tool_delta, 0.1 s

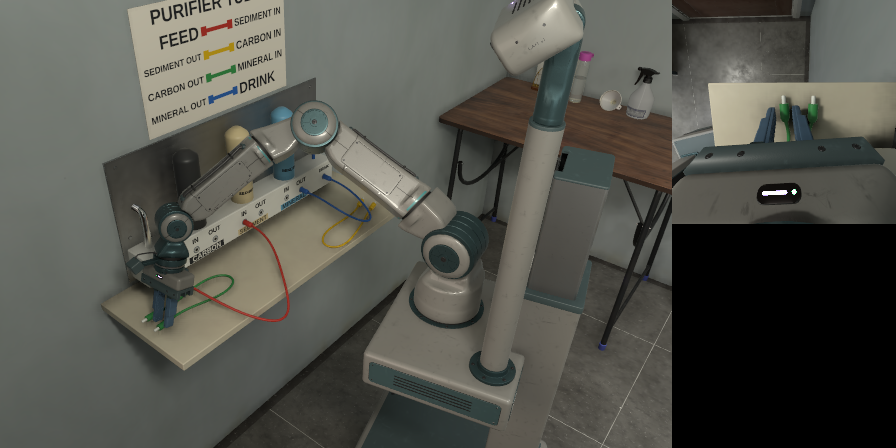R -363 904 983, -17 95 -26, -83 0 56, 23. Base. Camera 928, 1 55 83, 100 -1 0

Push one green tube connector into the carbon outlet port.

R497500509500500500500 B500500500
